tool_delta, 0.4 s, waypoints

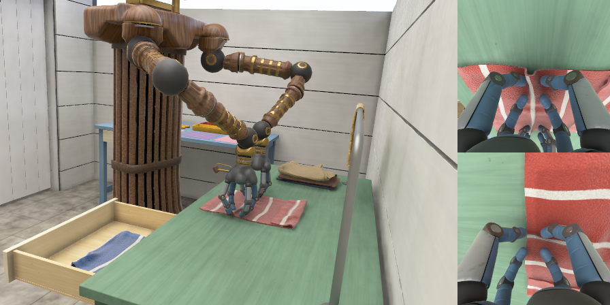R 71 519 1306, -6 99 -16, 90 12 42, 49, tips 0 -34 178, 34 -1 178, -1 35 177, -34 0 178. L 146 519 1518, -6 98 -17, 90 12 42, 46, tips 0 33 178, 32 -1 178, 0 -32 178, -32 0 178. Base. Camera 1343, 2 22 98, 100 -7 0

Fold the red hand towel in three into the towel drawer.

R501501502500500500494t500502500i496500499m501497500r505500499 L501501502500500500493t500499500i497501499m500505498r505500498 B500500500
